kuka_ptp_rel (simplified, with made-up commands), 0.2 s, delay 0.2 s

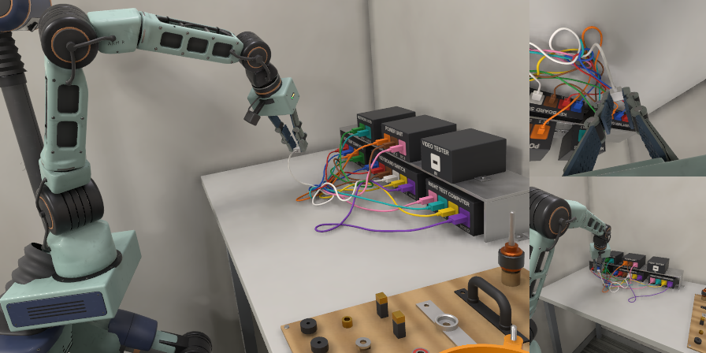R joints 49 21 72 103 0 46 -45, 531 187 133, 27 44 -85, -87 49 -2, 19. Torso joints 145. Base. Camera 464 -976 444, -2 95 -32, 99 -3 -14

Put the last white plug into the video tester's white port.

PTP_REL {A1 5.05, A2 -3.61, A3 0.35, A4 2.01, A5 3.41, A6 -2.58, A7 1.97}
GRIP(0.0)
